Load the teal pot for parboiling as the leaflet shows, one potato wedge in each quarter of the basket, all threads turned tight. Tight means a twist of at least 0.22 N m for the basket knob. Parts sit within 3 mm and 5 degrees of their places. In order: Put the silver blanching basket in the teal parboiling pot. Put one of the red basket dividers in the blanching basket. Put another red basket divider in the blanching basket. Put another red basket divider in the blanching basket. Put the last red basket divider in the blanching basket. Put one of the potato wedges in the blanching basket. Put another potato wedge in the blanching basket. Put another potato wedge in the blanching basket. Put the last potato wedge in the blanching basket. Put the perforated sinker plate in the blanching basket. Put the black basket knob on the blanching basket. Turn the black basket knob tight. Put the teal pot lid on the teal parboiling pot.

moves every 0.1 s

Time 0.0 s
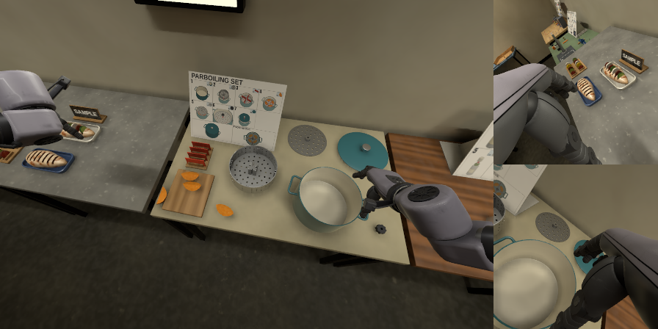C561 R582637303500600500518500598096t515488623i526605624m505606625r484606622l460602603e610526236 L367615342494599511596509473096t515512623i526395624m505394625r484394622l460398603e376534257 E510560

hold
R500498500 L500498500
R500493500e500493500 L500493500e500493500
R500486500e500485501 L500486500e500485500
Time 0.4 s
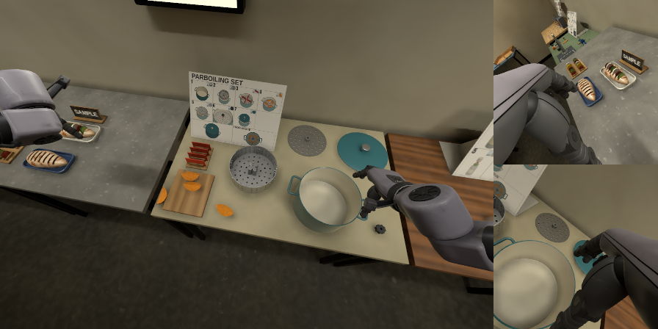C560 R581632303500600500518500598096t515488623i526605624m505606625r484606622l460602603e610523236 L366611343494599511596509473096t515512623i526395624m505394625r484394622l460398603e375530257 E510560

R500479501e500479500 L500479501e500479500
R500475500e500476497 L500475500e500477499
R500474500e500476496 L500474500e500477498
R500478500e500479499 L500478500e500479500
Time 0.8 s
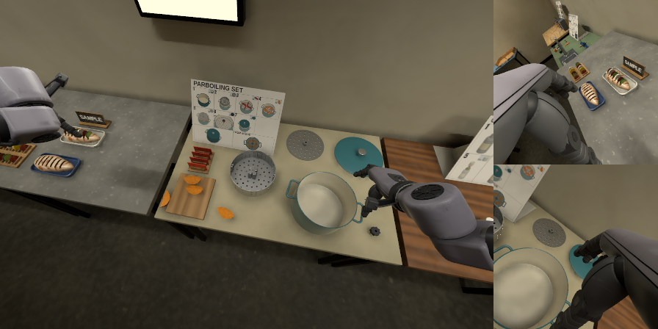C561 R583631302500600500519500598096t515488623i526605624m505606625r484606622l460602603e611522234 L369609343494599511596509473096t515512623i526395624m505394625r484394622l460398603e377530257 E510560

R500480500e500480500 L500480500e500480500
R500481500e500480501 L500481500e500480500
R500481500e500481501 L500481500e500481500
R500480500e500480500 L500481500e500480500
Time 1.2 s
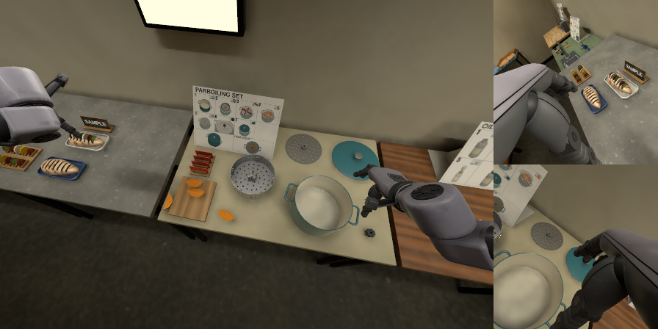C561 R582635299500600500518500598096t515488623i526605624m505606625r484606622l460602603e611526231 L367614340494599511596509473096t515512623i526395624m505394625r484394622l460398603e376534253 E510560

R500480500e500480500 L500480500e500480500
R500480500e500480500 L500480500e500480500
R500480500e500480500 L500480500e500480500
R500480500e500480500 L500480500e500480500
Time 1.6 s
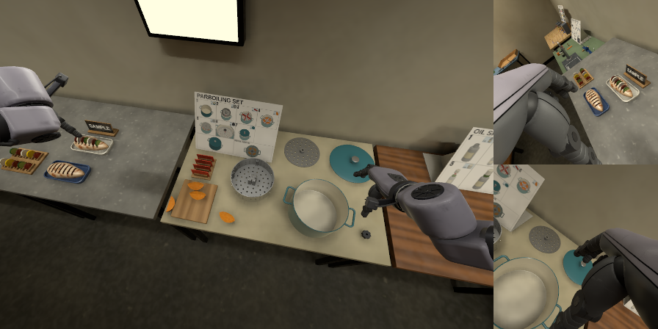C561 R581629301500600500516500599096t515488623i526605624m505606625r484606622l460602603e611520233 L366608337494599511596509475096t515512623i526395624m505394625r484394622l460398603e376528251 E510560

R500484500e500482502 L500483500e500481501
R500490500e500487505 L500490500e500485502
hold
hold
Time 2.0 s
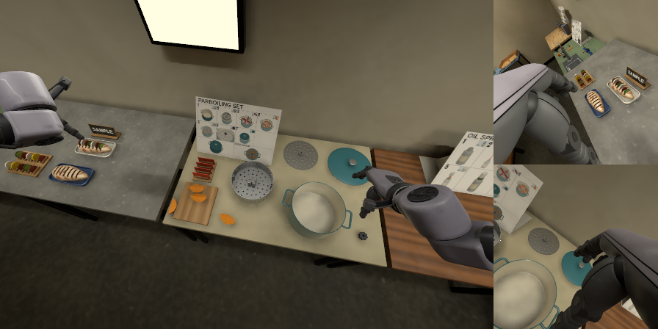C560 R582633299500600500518500598096t515488623i526605624m505606625r484606622l460602603e610522233 L368612341494599511596509473096t515512623i526395624m505394625r484394622l460398603e376530255 E510560

hold
L500498500
hold
hold
Rr500495501
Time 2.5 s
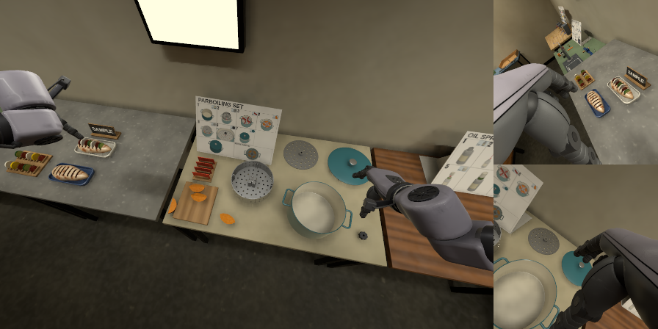C560 R582632299500600500518500598096t515488623i526605624m505606625r484606622l460602603e610522232 L368611340494599511596509473096t515512623i526395624m505394625r484394622l460398603e376530255 E510560

Rr502472499l503485506
Rr505441477l510455501
Rr504443451l512439476
Rr502469452l508456453
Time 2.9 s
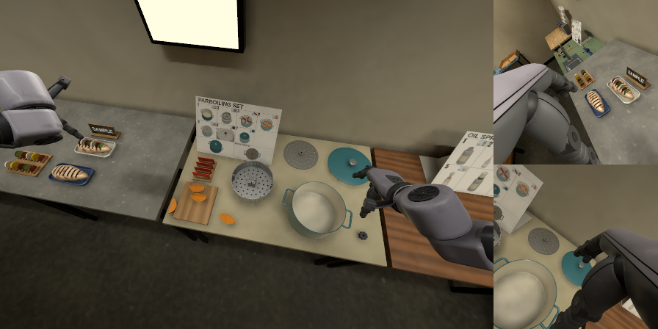C560 R582632299500600500518500598096t515488623i526605624m505606625r489546597l470554602e610522232 L368611340494599511596509473096t515512623i526395624m505394625r484394622l460398603e376530255 E510560

Rr500493470l503483461
Rr500500490
Rr500500495l500500495
Rl500501496 E495501
